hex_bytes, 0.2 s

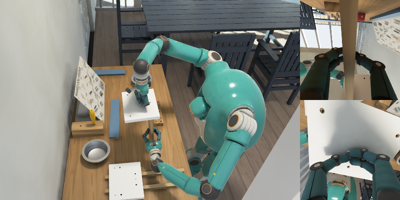R -5 918 953, 5 100 1, -46 1 89, 0, tips 0 -9 129, 12 7 131, -12 7 131. L 47 1140 960, -14 -1 99, -99 1 -14, 11, tips 0 14 145, 12 -15 146, -12 -14 146. Base. Camera 1283, 2 68 73, 100 -4 0

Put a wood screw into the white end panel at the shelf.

7F87F37B6800800800FFF800800800800800800800800800800800800800800800FFF800800800800800800800800800800800800
